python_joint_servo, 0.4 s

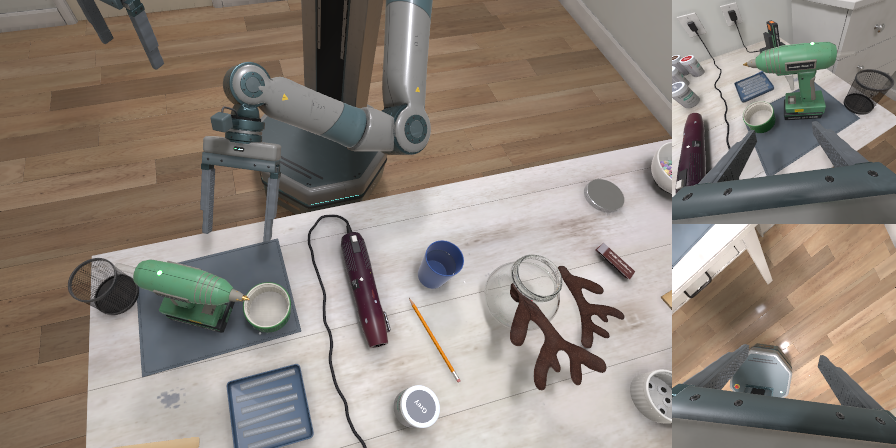R joints 94 34 -82 112 -83 98 -101, 544 -132 219, 0 0 -100, 0 -100 0, 128. L joints 45 28 -42 110 7 -102 60, 734 261 118, 69 30 -66, 39 -92 -1, 103. Torso joints 644. Camera 936 560 772, -42 -20 -88, -51 86 5
right.servo_j([1.643, 0.592, -1.440, 1.952, -1.453, 1.708, -1.770])
right.gripper.move(0.128)
left.servo_j([0.783, 0.484, -0.736, 1.925, 0.122, -1.782, 1.050])
left.gripper.move(0.103)
torso.move(0.644)

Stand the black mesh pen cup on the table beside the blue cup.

right.servo_j([1.643, 0.592, -1.439, 1.953, -1.452, 1.708, -1.770])
left.servo_j([0.919, 0.265, -0.802, 1.609, 0.072, -1.665, 1.011])
